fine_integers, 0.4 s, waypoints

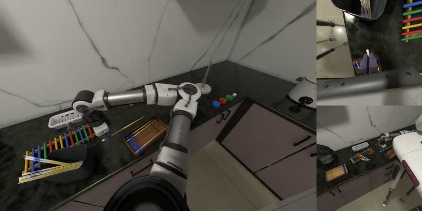R 575 162 1015, -1 2 -100, 88 48 0, 5. Base. Head -14 43. Camera 251 -20 1479, 71 -17 -68, -24 -97 0
57466,16191,101527,-15978,-26834,-164,490,0,0,0,-2394,7488

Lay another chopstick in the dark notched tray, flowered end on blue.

59848,8137,94651,-15775,-27153,-38,40,-5,13,1,-2387,7490
